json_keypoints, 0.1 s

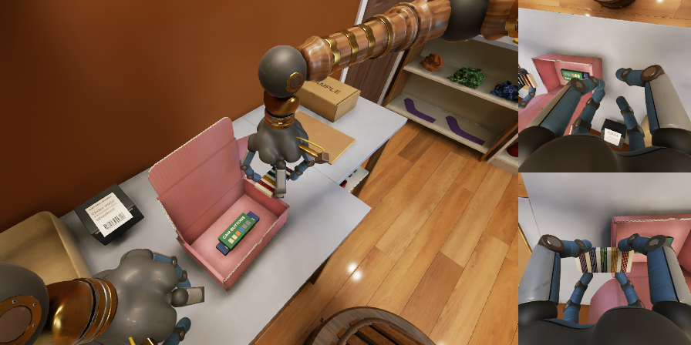R 615 -82 138, -1 -1 -100, 69 73 -1, 74, tips 0 -45 179, 47 -1 178, -1 48 178, -50 1 178. L 547 252 166, 1 -34 -94, -74 63 -24, 35, tips 0 42 181, 13 0 179, 0 -13 179, -49 1 183. Base. Camera 379 229 623, 44 -46 -77, -73 -68 -1
{"right": {"points": [616.2, -81.2, 258.2, 583.2, -116.0, 138.6, 647.7, -48.0, 137.8], "thumb": [0.0, -45.4, 178.6], "index": [46.5, -0.6, 178.1], "middle": [-1.5, 47.8, 178.2], "ring": [-50.2, 0.8, 178.3]}, "left": {"points": [545.1, 293.7, 278.5, 526.6, 269.7, 159.1, 567.0, 235.0, 172.5], "thumb": [0.0, 41.8, 181.2], "index": [12.8, 0.1, 179.2], "middle": [-0.1, -12.7, 179.1], "ring": [-49.4, 0.7, 183.2]}, "base": [0.0, 0.0, 0.000]}

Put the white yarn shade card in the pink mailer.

{"right": {"points": [615.7, -29.4, 258.6, 589.2, -58.0, 138.5, 642.7, -0.3, 138.7], "thumb": [0.0, -35.5, 175.6], "index": [34.5, 4.5, 174.1], "middle": [4.5, 33.8, 174.3], "ring": [-35.2, -6.2, 174.3]}, "left": {"points": [545.0, 294.4, 278.4, 526.9, 270.0, 159.2, 566.7, 235.8, 172.4], "thumb": [0.0, 41.5, 181.4], "index": [12.6, -0.4, 178.6], "middle": [0.3, -12.2, 178.7], "ring": [-48.7, 0.9, 182.5]}}
